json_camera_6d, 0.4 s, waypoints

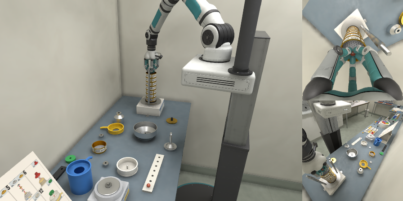R 1 -217 1540, -1 91 41, -97 -11 21, 12, tips 0 -14 147, 14 -4 147, 9 12 147, -8 11 147, -13 -4 146. Base. Camera 749, 1 -91 -41
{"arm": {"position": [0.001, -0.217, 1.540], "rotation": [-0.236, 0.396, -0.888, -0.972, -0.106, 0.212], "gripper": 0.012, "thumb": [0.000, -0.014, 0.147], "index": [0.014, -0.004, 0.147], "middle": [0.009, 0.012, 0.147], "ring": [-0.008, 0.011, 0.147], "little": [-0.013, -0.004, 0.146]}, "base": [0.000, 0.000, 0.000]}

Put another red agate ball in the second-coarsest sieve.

{"arm": {"position": [0.000, -0.205, 1.545], "rotation": [-0.236, 0.396, -0.888, -0.972, -0.108, 0.210], "gripper": 0.000, "thumb": [0.000, -0.009, 0.145], "index": [0.006, -0.001, 0.143], "middle": [0.004, 0.005, 0.143], "ring": [-0.004, 0.005, 0.143], "little": [-0.009, -0.002, 0.144]}, "base": [0.000, 0.000, 0.000]}
